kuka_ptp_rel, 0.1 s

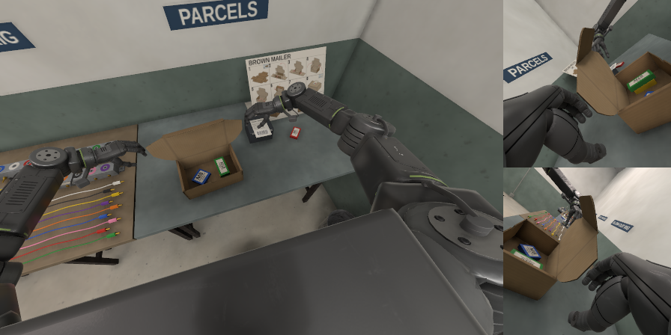R joints 62 34 -69 49 135 -64 -90, 615 -165 160, 8 42 -91, 17 89 42, 39, tips 13 13 104, 17 65 105, 3 65 105, -11 66 102, -23 68 92. L joints 38 53 -40 71 122 -60 -80, 560 284 160, 18 -38 -91, -38 82 -42, 40, tips 13 -13 105, 18 -66 105, 3 -65 105, -10 -66 102, -23 -68 92. Torso joints 857. Base. Head -16 58. Camera 119 -18 662, 50 -14 -85, -27 -96 0

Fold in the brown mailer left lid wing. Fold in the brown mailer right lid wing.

R: PTP_REL {A1 -0.03, A2 0.13, A3 0.01, A4 0.24, A5 -0.01, A6 0.09, A7 0.07}
L: PTP_REL {A1 -0.07, A2 0.08, A3 0.02, A4 0.16, A5 0.02, A6 0.07, A7 0.04}
L: GRIP(39.9)
